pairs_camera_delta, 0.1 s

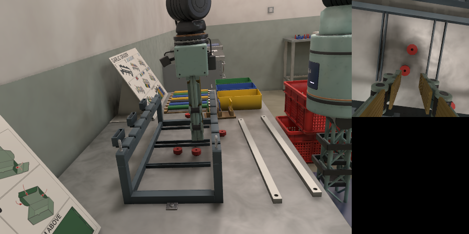R 62 34 796, 9 94 33, 10 -34 93, 40. Base. Camera 372, -9 -94 -32

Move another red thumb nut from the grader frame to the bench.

position x=+0 y=+4 z=+1 rotation rx=-0.4 ry=+0.1 rz=+0.4 | base forward=+0 left=+0 turn_left=+0.0
